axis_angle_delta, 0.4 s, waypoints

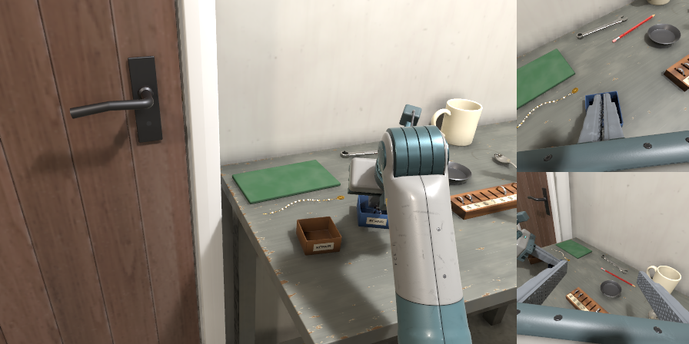R 638 -214 207, 63 70 -33, 74 -68 -4, 128. L 657 85 35, 66 -22 -72, -32 -95 0, 4. Camera 41 426 475, 85 -17 -50, -18 -98 2

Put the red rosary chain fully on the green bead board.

right position: 0.0 0.0 5.1; rotation: -0.87 -0.48 0.06 0.1
left position: 0.0 0.0 5.1; gripper: 0.0
